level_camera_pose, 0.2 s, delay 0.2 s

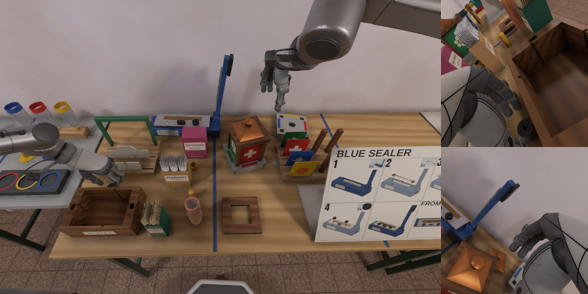R 136 330 446, 0 100 0, -15 0 99, 64, tips 12 11 134, 26 91 135, 7 91 136, -11 43 71. L -381 612 346, 0 100 0, -100 0 -5, 40, tips 14 -23 134, 26 -79 135, 6 -79 135, -11 -44 71. Base. Head 2 50. Camera 653, 0 77 64, 100 0 0
R534582362500600500485500599064t500500500i500500500m500500500r500500500 L405653337500600500400500495040t500500500i500500500m500500500r500500500 B500500500 E500500

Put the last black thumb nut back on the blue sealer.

Rt500499500r500500499 L405657337500600500400500495034t501493499i499503499m500503499r500500499
